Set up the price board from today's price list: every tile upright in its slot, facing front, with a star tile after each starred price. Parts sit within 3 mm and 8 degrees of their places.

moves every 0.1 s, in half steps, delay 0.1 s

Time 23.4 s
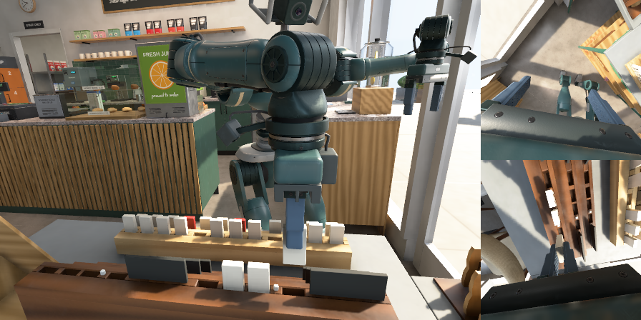C517 R516551320500600500517500599011e475491384 L630529434501600499409500459110e671492495

R500550500
R500554500
R500546500
R500534500
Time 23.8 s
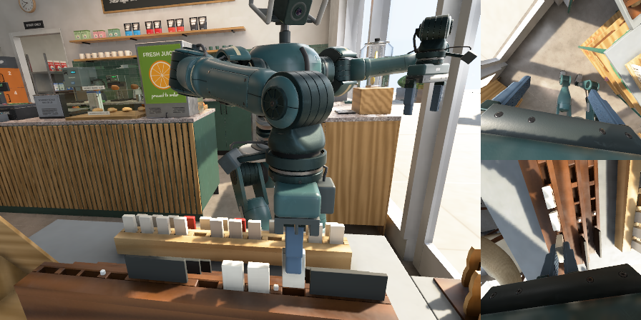C517 R516561320500600500516500599011e476496383 L630529434501600499409500459110e671492495

R500524500
R500522500
R500514500
hold
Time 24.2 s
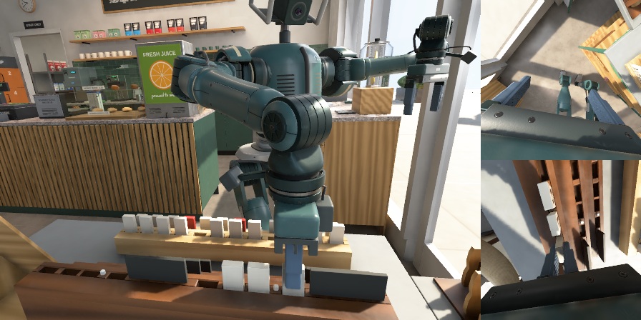C517 R516567320500600500516500599011e477499383 L630529434501600499409500459110e671492495

hold
R500500500500500500515
hold
hold
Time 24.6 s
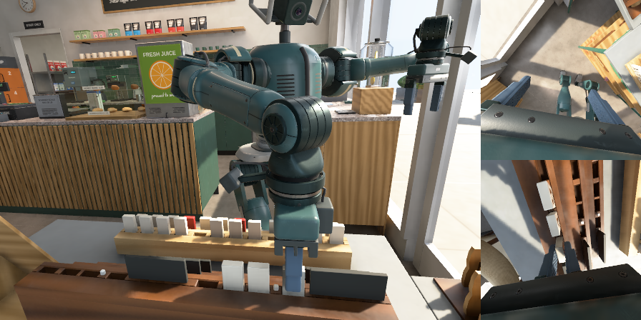C517 R516567320500600500516500599020e477499383 L630529434501600499409500459110e671492495

hold
R500496500
R502476501
R503454507
